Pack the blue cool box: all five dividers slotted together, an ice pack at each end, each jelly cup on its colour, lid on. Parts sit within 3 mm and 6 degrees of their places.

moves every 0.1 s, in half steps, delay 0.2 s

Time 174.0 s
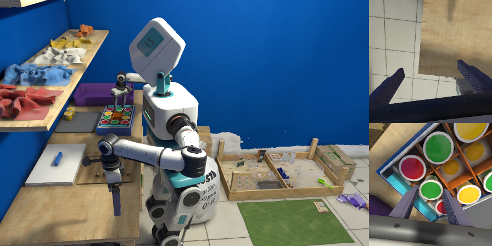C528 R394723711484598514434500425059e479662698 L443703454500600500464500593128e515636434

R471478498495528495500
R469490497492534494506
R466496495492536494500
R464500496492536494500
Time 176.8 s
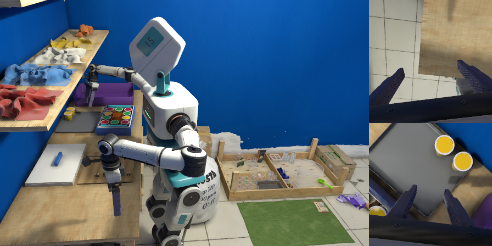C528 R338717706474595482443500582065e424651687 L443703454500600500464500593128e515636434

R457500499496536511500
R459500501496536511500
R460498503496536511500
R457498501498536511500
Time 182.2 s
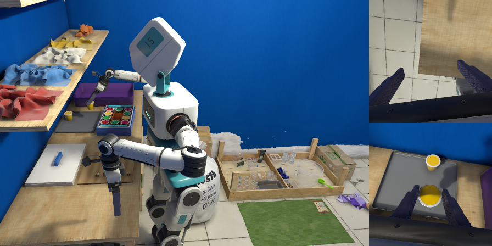C528 R351706692441580489481499598055e467664699 L443703454500600500464500593128e515637434

R586500470498464498500e557524489
R586502470498464498500e555520488
R586502470500464498500e552518486
R586502470500464498500e548518485
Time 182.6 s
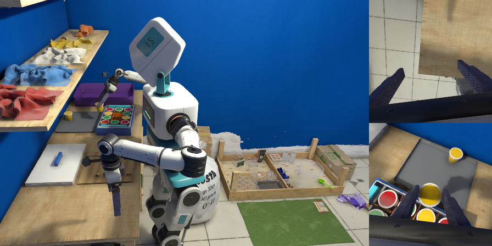C528 R369706685446580474456500590055e480670696 L443703454500600500464500593128e515636434

R586500470498464500500
R582506473498466498500
R561516480500472498500
R538526487500478498500
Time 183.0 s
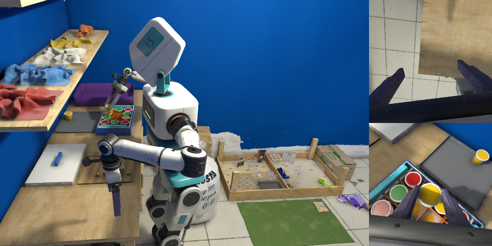C528 R388707679455580461434499575055e491673692 L443703454500600500464500593128e515636434

R519520494
R504506499500496500500
hold
hold
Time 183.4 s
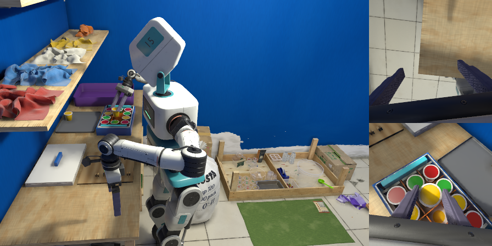C528 R395711677460580455425500566055e493674691 L443703454500600500464500593128e515636434

R500516498
R500534498e501512496
R500544498e503518493
R500548500e503516493
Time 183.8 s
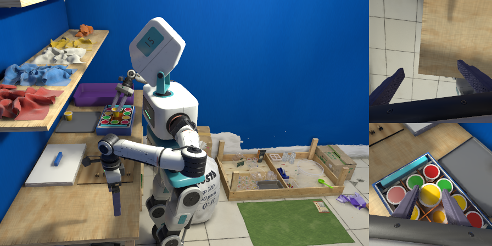C528 R395713676461580455425500566055e493675691 L443703454500600500464500593128e515637434

R500544500
R500538500
R500530500500500498500
R500522500500500498505
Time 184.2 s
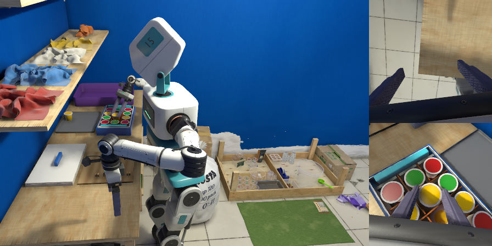C528 R395723676461580455425500566055e494678690 L443703454500600500464500593128e515637434

R500510500500500500500
hold
hold
hold
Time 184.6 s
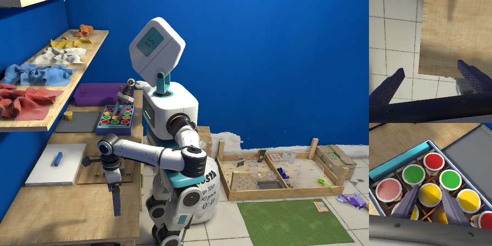C528 R395727676461580455425500566060e494678689 L443703454500600500464500593128e515637434

hold
R500492500
R500482500
R500472500
R496464501e493496504
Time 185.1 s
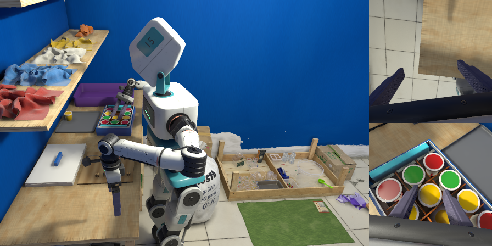C528 R395725676461580455425500566060e494678690 L443703454500600500464500593128e515637434

R468458503500506500500e472494512
R434458509500514500500e450486522
R406474511500518500500e432482526
R392492514500522500509e421482524
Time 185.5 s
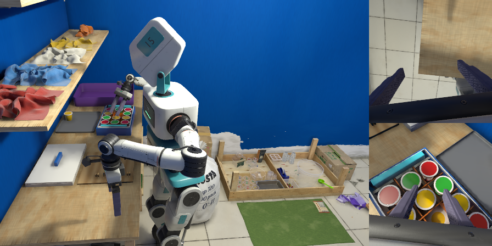C528 R388716677459580457428500569060e488675693 L443703454500600500464500593128e515636434

R387500515500524500500e416482519
R385500516500524502500
R385500518500524502500
R385502518500526502500
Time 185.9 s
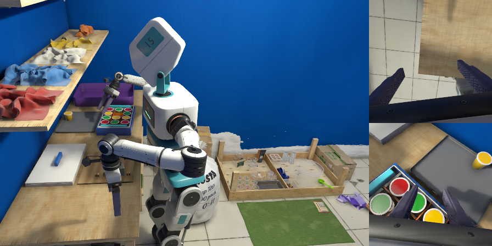C528 R364715680453580464440501580066e469670697 L443703454500600500464500593128e515636434

R385502518500526502500
R385500518502524502500e408462490
R385500518502524502500
R385500518502526502500
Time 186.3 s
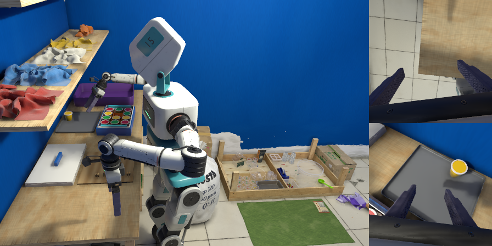C528 R339715684447580473455501589069e449662697 L443703454500600500464500593128e515636434

R387504519502526502500
R391512518500524502500
R419528514500520502500
R451540511502516502500e449504466 Le500500500
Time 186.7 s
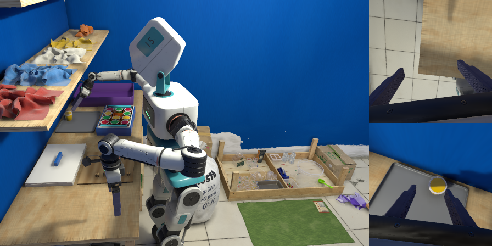C528 R314716687443580483472501596069e426650688 L443703454500600500464500593128e515636434

R479530509e476512485
Re495506497
hold
R500500502500502500500
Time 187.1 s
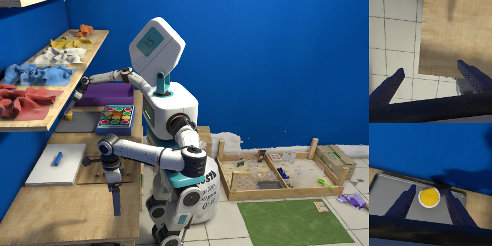C528 R308722689442580487479500598069e419651684 L443703454500600500464500593128e515636434

hold
hold
R500512498500500500497
R500524498
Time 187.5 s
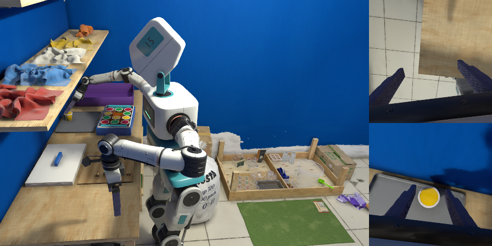C528 R308722689442580488480500598069e419651684 L443703454500600500464500593128e515636434

R500530500
R502526500500500500497
R502516500
hold
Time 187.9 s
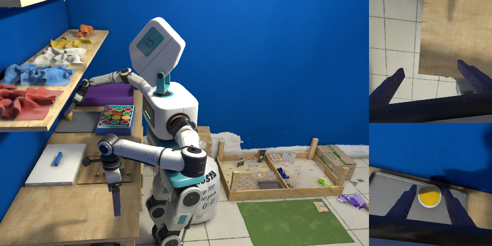C528 R308727689442580488480500598063e418652683 L443703454500600500464500593128e515636434

hold
R500500502500500500497
hold
R500500500500500500497
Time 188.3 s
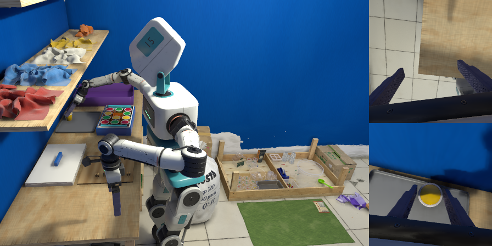C528 R308728689442580488480500598060e418652683 L443703454500600500464500593128e515636434

hold
R500498500500500500497
hold
R500500500
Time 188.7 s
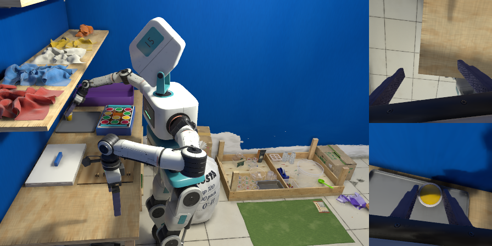C528 R308728689442580488480500598056e418652683 L443703454500600500464500593128e515636434

hold
R500500500500500500497
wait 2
R500480500
R502458500500498500500
R512436499500494500500
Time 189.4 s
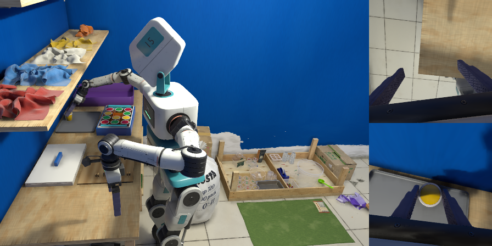C528 R308726689442580488480500598055e418652683 L443703454500600500464500593128e515637434

R527424500500488500500
R554430502500484500500
R581448504500480500500
R595466505500480500500
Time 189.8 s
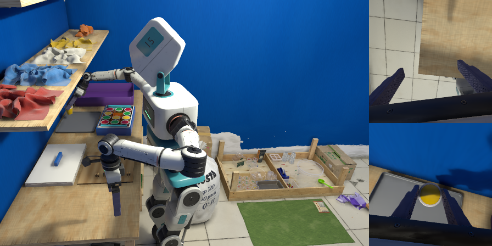C528 R314712689443580484472500596055e427651689 L443703454500600500464500593128e515636434

R601482504498480500500
R603494503498478500500
R606500505500478498500e586544518
R606502505500478498500e578548509
